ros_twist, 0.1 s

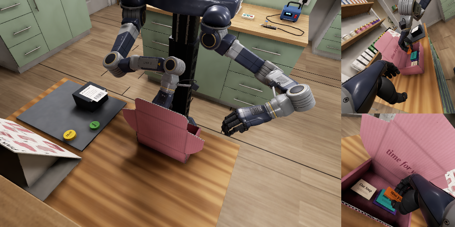R 470 160 956, 0 0 -100, 100 -2 0, 20, tips 16 27 124, 22 62 125, 4 61 125, -12 59 122, -27 88 110. L 427 433 1022, 13 -23 -96, -46 85 -26, 58, tips 15 -10 125, 21 -83 125, 4 -84 125, -13 -84 121, -28 -86 109. Base. Camera 968 405 1609, -63 -27 -73, -43 90 4

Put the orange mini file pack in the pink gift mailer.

right_twist: {linear: {x: 0.010, y: 0.000, z: -0.079}, angular: {x: 0.00, y: 0.00, z: 0.00}}
right_gripper: {position: 0.005}
right_thumb: {thumb_x: 0.000, thumb_y: 0.000, thumb_z: 0.000}
right_index: {index_x: 0.000, index_y: 0.000, index_z: 0.000}
right_middle: {middle_x: 0.000, middle_y: 0.000, middle_z: 0.000}
right_ring: {ring_x: 0.000, ring_y: 0.000, ring_z: 0.000}
right_little: {little_x: 0.000, little_y: 0.000, little_z: 0.000}
left_twist: {linear: {x: 0.000, y: 0.000, z: 0.000}, angular: {x: 0.00, y: 0.00, z: 0.00}}
left_gripper: {position: 0.058}
left_thumb: {thumb_x: 0.000, thumb_y: 0.000, thumb_z: 0.000}
left_index: {index_x: 0.000, index_y: 0.000, index_z: 0.000}
left_middle: {middle_x: 0.000, middle_y: 0.000, middle_z: 0.000}
left_ring: {ring_x: 0.000, ring_y: 0.000, ring_z: 0.000}
left_little: {little_x: 0.000, little_y: 0.000, little_z: 0.000}
cmd_vel: {linear: {x: 0.000, y: 0.000}, angular: {z: 0.00}}
